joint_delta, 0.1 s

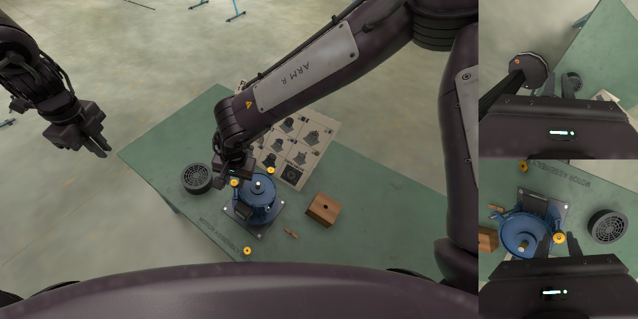R joints 126 -2 -135 108 -36 22 -146, 403 4 958, -1 0 -100, 31 95 0, 33. L joints 138 62 -134 109 -84 19 27, 442 348 1082, 0 0 -100, 98 -20 0, 12. Torso joints 780. Base. Camera 128 0 1479, 57 -2 -82, -3 -100 0

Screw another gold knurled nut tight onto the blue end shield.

R510491490502518506424483 L500499500500500500500500 B500500500
